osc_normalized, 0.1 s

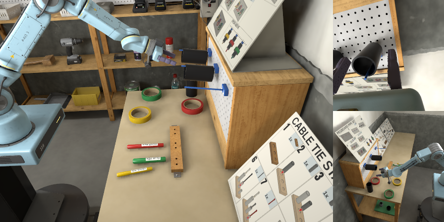R 719 260 222, 90 0 -43, -1 100 0, 72. Camera 704 -761 643, -2 82 -57, 100 -1 -5

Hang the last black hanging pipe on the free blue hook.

[0.027, 0.081, -0.120, -0.004, 0.029, 0.000, -1.00]
